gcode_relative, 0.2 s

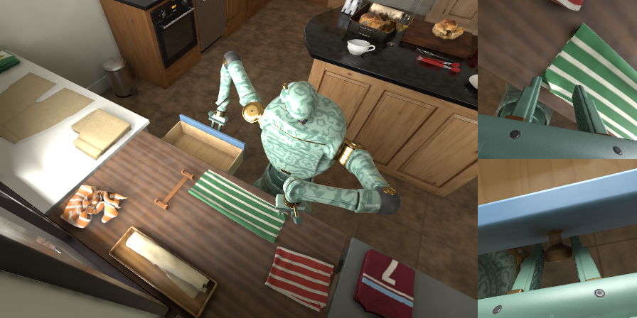R 86 -530 703, 53 0 -85, 2 -100 1, 35. L 477 108 945, 1 0 -100, 41 -91 0, 42. Base. Camera 946 136 1920, -51 -28 -81, -51 86 2

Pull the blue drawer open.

T1 G91 G1 X-5.3 Y-0.4 Z0.0 A0.0 B0.0 C0.0 S25.0
